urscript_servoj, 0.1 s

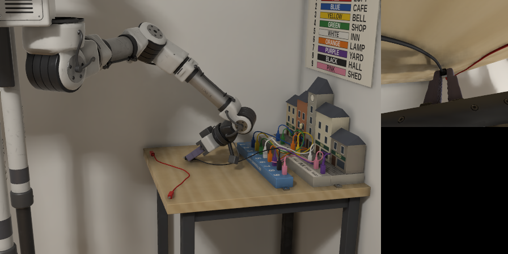R joints -54 98 134 82 -90 -98 16, 616 339 23, -60 51 -62, -64 -77 -1, 11. Torso joints 682. Base. Camera 318 -1146 517, 19 95 -25, 98 -19 0
servoj([-0.9434, 1.7116, 2.3307, 1.4251, -1.5727, -1.7114, 0.2879])
rq_move(230)
set_torso([0.682])
set_base([0.000, 0.000, 0.0000])

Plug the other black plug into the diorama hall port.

servoj([-0.9867, 1.8011, 2.2549, 1.4808, -1.6386, -1.6946, 0.2600])
rq_move(255)
set_torso([0.684])
set_base([0.000, 0.000, 0.0001])
